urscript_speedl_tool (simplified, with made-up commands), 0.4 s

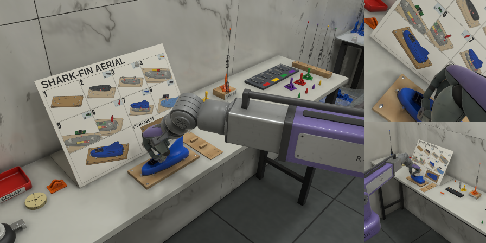R -73 586 716, 0 100 0, -68 0 73, 0, tips 17 41 105, 20 54 103, 6 36 87, -9 31 79, -18 32 70. Base. Camera 629, 0 54 84, 100 0 0

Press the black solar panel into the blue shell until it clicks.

speedl(in_tool([-0.003, 0.000, 0.032, 0.00, 0.00, 0.00]), a=5)
rq_move(253)
set_thumb([0.001, 0.005, -0.002])
set_index([0.003, -0.005, -0.004])
set_middle([0.000, -0.007, -0.015])
set_ring([0.000, -0.004, -0.012])
set_little([0.002, -0.005, -0.012])
set_base([0.000, 0.000, 0.000])
